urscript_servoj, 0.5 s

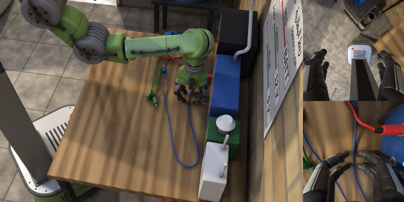R joints 40 11 16 75 136 127 139, 426 -477 15, 1 2 -100, 72 -69 -1, 19, tips 18 -17 147, 18 18 146, -18 17 146, -18 -17 146. L joints -15 -43 75 82 116 153 -139, 370 117 138, 0 0 -100, 0 -100 0, 126, tips 18 74 147, 18 -74 147, -18 -74 147, -18 74 147. Torso joints 805. Base. Camera -70 -1006 934, 33 51 -80, 83 -56 -1
servoj([0.6906, 0.1834, 0.2771, 1.3130, 2.3712, 2.2214, 2.4321]) # right
rq_move(216) # right
set_thumb([0.018, -0.017, 0.147]) # right
set_index([0.018, 0.018, 0.146]) # right
set_middle([-0.018, 0.017, 0.146]) # right
set_ring([-0.018, -0.017, 0.146]) # right
servoj([-0.2699, -0.7452, 1.3171, 1.4274, 2.0238, 2.6638, -2.4186]) # left
rq_move(0) # left
set_thumb([0.018, 0.074, 0.147]) # left
set_index([0.018, -0.074, 0.147]) # left
set_middle([-0.018, -0.074, 0.147]) # left
set_ring([-0.018, 0.074, 0.147]) # left
set_torso([0.805])
set_base([0.000, 0.000, 0.0000])

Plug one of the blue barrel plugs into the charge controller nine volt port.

servoj([0.6906, 0.1833, 0.2748, 1.3123, 2.3743, 2.2179, 2.4342]) # right
rq_move(240) # right
set_thumb([0.018, -0.010, 0.147]) # right
set_index([0.018, 0.012, 0.146]) # right
set_middle([-0.018, 0.012, 0.146]) # right
set_ring([-0.018, -0.012, 0.146]) # right
servoj([-0.2701, -0.7439, 1.3173, 1.4255, 2.0235, 2.6641, -2.4188]) # left
